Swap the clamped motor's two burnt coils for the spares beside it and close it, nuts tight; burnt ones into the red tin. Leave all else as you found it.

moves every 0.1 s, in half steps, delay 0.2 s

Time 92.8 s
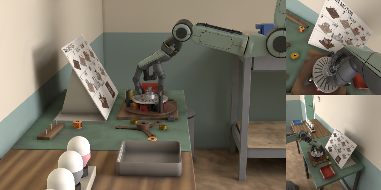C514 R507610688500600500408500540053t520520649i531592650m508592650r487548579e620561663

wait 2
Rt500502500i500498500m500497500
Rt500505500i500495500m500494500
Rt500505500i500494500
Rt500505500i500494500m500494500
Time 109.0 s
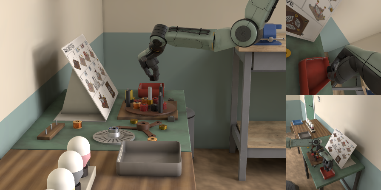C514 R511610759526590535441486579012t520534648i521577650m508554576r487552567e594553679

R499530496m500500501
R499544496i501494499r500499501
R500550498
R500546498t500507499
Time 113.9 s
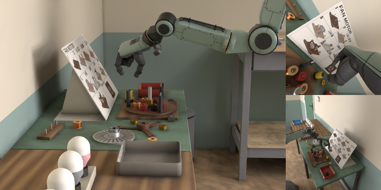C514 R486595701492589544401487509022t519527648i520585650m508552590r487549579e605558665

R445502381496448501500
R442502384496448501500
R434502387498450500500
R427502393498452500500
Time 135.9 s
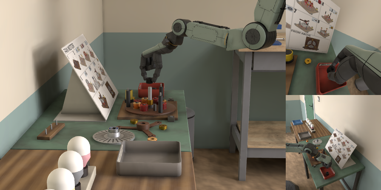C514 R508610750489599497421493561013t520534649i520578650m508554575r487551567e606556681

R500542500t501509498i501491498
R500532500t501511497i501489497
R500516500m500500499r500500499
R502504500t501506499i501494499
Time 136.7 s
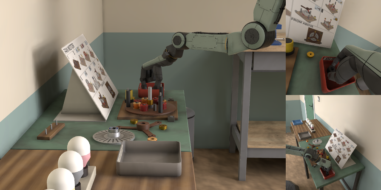C514 R508623750489599497421493561013t520534649i520578650m509554575r487551567e605556682

Rt500499500i499500500m500500499r500500499
Ri500501500
Rt500499500i500501500
Rt500499500i500501500
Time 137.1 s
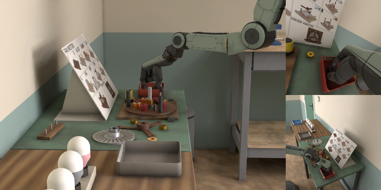C514 R508623750489599497421493561015t519532649i520579651m509554576r487551568e605556682

Rt500498500i500502500
Rt500497500i500503500
Rt500498500m500499504r500499503
Rm500498508r500499506
Rm499499510r500499506
Rm499500507r500499507
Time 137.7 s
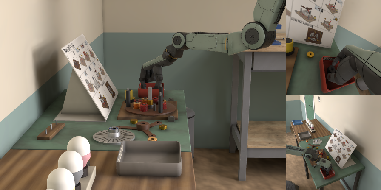C514 R508623750489599497421493561019t519529649i520583651m509553578r487550569e605556682

Rm500500503r500499506
Rm500500503r500499505
hold
Rm500500503
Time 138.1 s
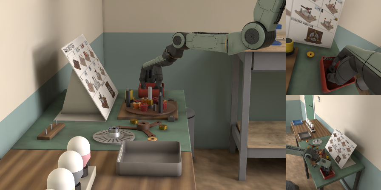C514 R508623750489599497421493561019t519529649i520583651m508552586r487549578e605556682

R500498500m500501502
R500490500
R500480500
R500460500
R500436500
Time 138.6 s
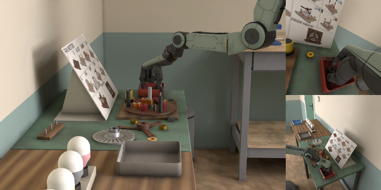C514 R508622751489599497421493561019t519529649i520583651m508552589r487549579e605556681

R500446500
R500478498
hold
hold
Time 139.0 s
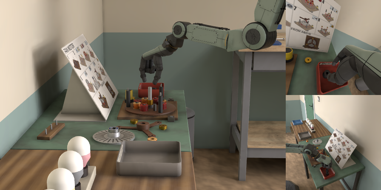C514 R508611751489599498422492562019t519529649i520583651m508552589r487549579e606557681

R500478500
R500454498t500498500i499502499
R500436480
R500430453
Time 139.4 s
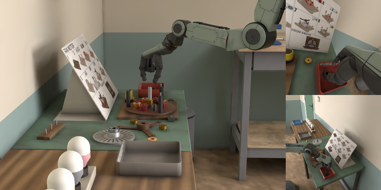C514 R508609750489599497421493561019t519529649i520583651m508552589r487549579e606557681

R501450422
R500478396
R500494377
R500498369
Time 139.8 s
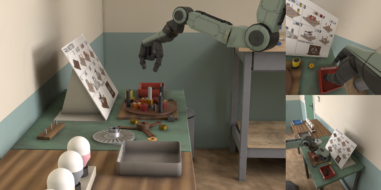C514 R508596741489599498422492562022t519528649i520585650m508553590r487549579e609558676

R501502367
R500502367
R500502369498498498500
R500502371
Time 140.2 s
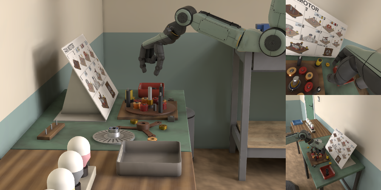C514 R508595712489599498422492562022t519527649i520585650m508553590r487549579e618560666

R501502373
R499502373
R498500371498498500500
R500500371
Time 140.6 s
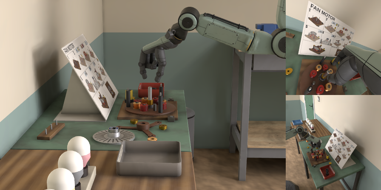C514 R508595684489599498421493561022t519527649i520585650m508553590r487549579e624561662

R500502371
R500502369
R497502365
R499502365
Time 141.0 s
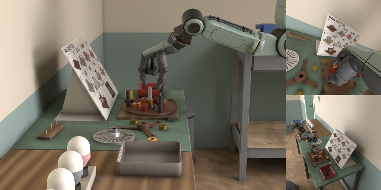C514 R509595652489599498421492561022t519527649i520585650m508553590r487549579e621561660

R499500365498498498500
R500500367
R499504373
R499512384
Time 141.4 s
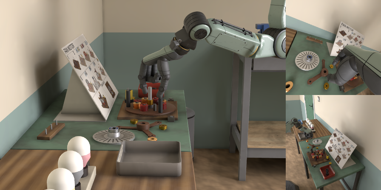C514 R509595626488599498421492561022t519527649i520585650m508553590r487549579e615560654

R498536408
R499564439
R501570469
R500558490
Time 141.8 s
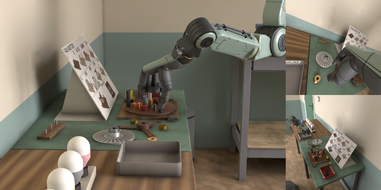C514 R508599600489599498421492561022t519527649i520585650m508553590r487549579e606556642

R500536500
hold
R500502502
hold
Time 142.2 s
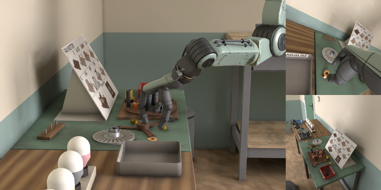C514 R508611596489599497421493561022t519527649i520585650m508553590r487549579e605556640

hold
hold
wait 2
R498516500
R496534501
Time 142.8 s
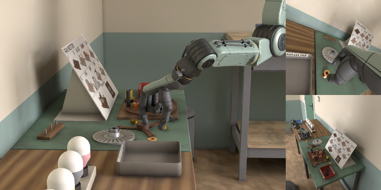C514 R508612596489599497421493561022t519527649i520585650m508553590r487549579e605556641

R496544499
R498546498
R500538500
R500526502
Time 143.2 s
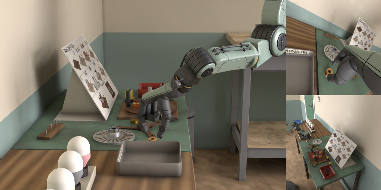C514 R508619596489599497421493561022t519527649i520585650m508553590r487549579e604556640

R500512500
R500502500
hold
hold
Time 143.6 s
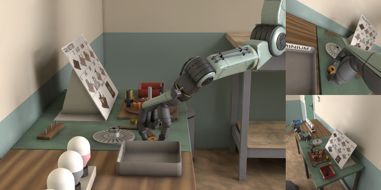C514 R508624596489599497421493561022t519527649i520585650m508553590r487549579e604555640

Rt500504500i500498500
Rt500506500i500496500
hold
Rt500504500i500496500
Rt500504500i500496500
Rt500504500
Rt500502499i500498499
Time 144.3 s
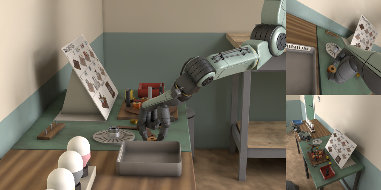C514 R508624596489599497421493561014t519533649i520581650m508553590r487549579e604555640

Rt501507498i501493498m500500498r500500498
Rt501513496i502487497m500499496r500500496
Rt501514496i502486497
Rt502514496m500500496r500500497
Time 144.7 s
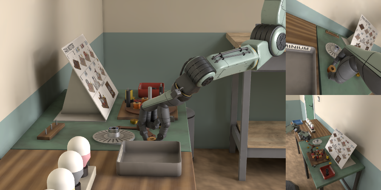C514 R508624596489599497421493561012t519535648i520580649m508553588r487549578e604555640

Rm500500496r500500497
R500492500m500500496r500500497
R500482500i502486496m500500496r500501497
R500464500m500500496r500501497
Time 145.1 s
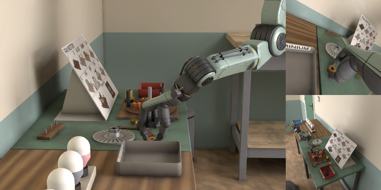C514 R508624596489599497421493561010t519536648i520579650m508552583r487549574e604555640

R500442500
R501420506m500501497r500501497
R501404516500504500500
R503412540500514500500
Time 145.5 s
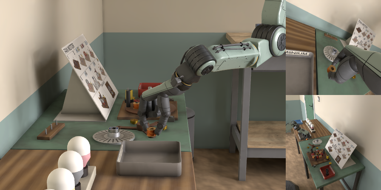C514 R508614596489599497421493561011t519536648i520579650m508552579r487550570e605556640

R504436573502528498500m500501498r499501499
R503464600502536498500
R502484614502542500500
R507498623502546500500
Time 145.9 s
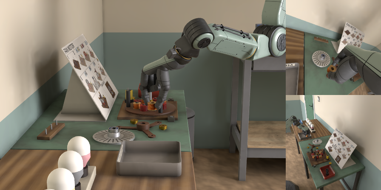C514 R509597608489599498430493571011t519536648i520579649m508554576r486551568e605556643

R507502627502546500500
R505500628502546500500
R505502628502548500500
R505502628502548500500
